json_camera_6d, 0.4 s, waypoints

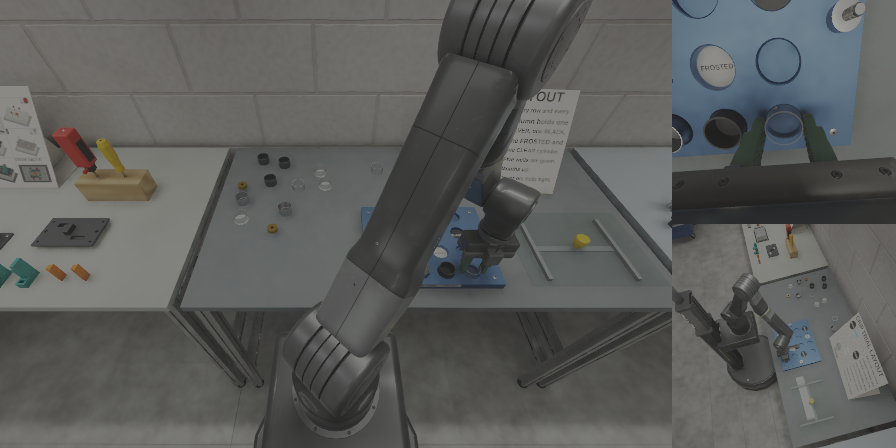R 335 107 749, 0 66 75, 100 0 0, 38. Base. Head 0 49. Camera 670, 0 -66 -75
{"arm": {"position": [0.335, 0.107, 0.749], "rotation": [-0.002, -0.753, 0.658, 1.000, -0.003, 0.000], "gripper": 0.038}, "base": [0.000, 0.000, 0.000], "head": [-0.001, 0.851]}

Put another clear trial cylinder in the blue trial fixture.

{"arm": {"position": [0.335, 0.108, 0.749], "rotation": [-0.002, -0.753, 0.658, 1.000, -0.003, 0.000], "gripper": 0.052}, "base": [0.000, 0.000, 0.000], "head": [-0.003, 0.850]}
